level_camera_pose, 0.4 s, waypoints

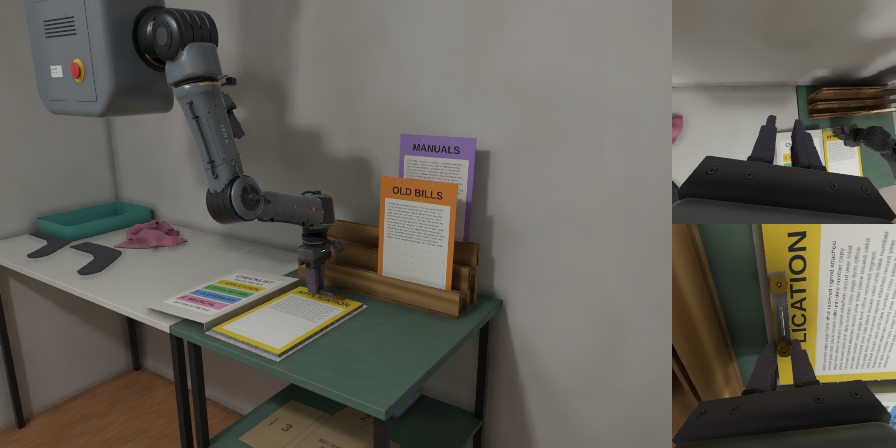R -63 565 1411, 1 100 0, -50 1 -87, 23. L -305 169 1677, 43 87 25, 64 -10 -76, 24. Base. Camera 595, 0 26 96, 100 1 0
R484641603501600500450501413023 L424542669543587525564490424024 B500500500

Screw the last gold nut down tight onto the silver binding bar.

R484641603500600500486500401012 L423542669
